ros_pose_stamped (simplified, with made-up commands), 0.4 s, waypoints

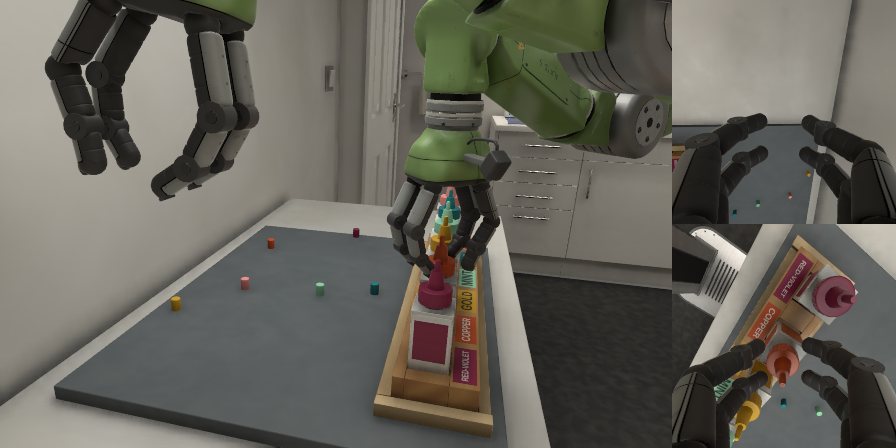R 411 114 148, 0 0 -100, 82 58 0, 35, tips 18 -25 147, 18 25 147, -18 26 146, -18 -25 147. L 596 384 296, 23 8 -97, 97 4 24, 33, tips 18 24 147, 18 -24 147, -18 -24 146, -18 24 147. Base. Camera 403 652 355, 23 -92 -31, -97 -25 2
right_pose: {position: {x: 0.4109, y: 0.1143, z: 0.1483}, orientation: {x: 0.459, y: 0.888, z: 0.002, w: 0.001}}
right_gripper: {position: 0.0349}
right_thumb: {thumb_x: 0.0184, thumb_y: -0.0255, thumb_z: 0.1466}
right_index: {index_x: 0.0184, index_y: 0.0254, index_z: 0.1469}
right_middle: {middle_x: -0.0184, middle_y: 0.0257, middle_z: 0.1463}
right_ring: {ring_x: -0.0184, ring_y: -0.0254, ring_z: 0.1465}
left_pose: {position: {x: 0.5963, y: 0.3838, z: 0.2964}, orientation: {x: 0.683, y: 0.720, z: 0.111, w: 0.057}}
left_gripper: {position: 0.0328}
left_thumb: {thumb_x: 0.0180, thumb_y: 0.0244, thumb_z: 0.1469}
left_index: {index_x: 0.0184, index_y: -0.0244, index_z: 0.1469}
left_middle: {middle_x: -0.0184, middle_y: -0.0241, middle_z: 0.1464}
left_ring: {ring_x: -0.0184, ring_y: 0.0245, ring_z: 0.1468}
base: {forward: 0.0000, left: 0.0000, turn_left: 0.000}

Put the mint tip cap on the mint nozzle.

right_pose: {position: {x: 0.4346, y: 0.0957, z: 0.1868}, orientation: {x: 0.395, y: 0.918, z: 0.011, w: 0.034}}
right_gripper: {position: 0.0372}
right_thumb: {thumb_x: 0.0184, thumb_y: -0.0261, thumb_z: 0.1465}
right_index: {index_x: 0.0184, index_y: 0.0260, index_z: 0.1469}
right_middle: {middle_x: -0.0184, middle_y: 0.0266, middle_z: 0.1462}
right_ring: {ring_x: -0.0184, ring_y: -0.0263, ring_z: 0.1465}
left_pose: {position: {x: 0.5961, y: 0.3839, z: 0.2964}, orientation: {x: 0.683, y: 0.720, z: 0.111, w: 0.057}}
left_gripper: {position: 0.0334}
left_index: {index_x: 0.0184, index_y: -0.0254, index_z: 0.1469}
left_middle: {middle_x: -0.0184, middle_y: -0.0242, middle_z: 0.1460}
left_ring: {ring_x: -0.0184, ring_y: 0.0244, ring_z: 0.1468}
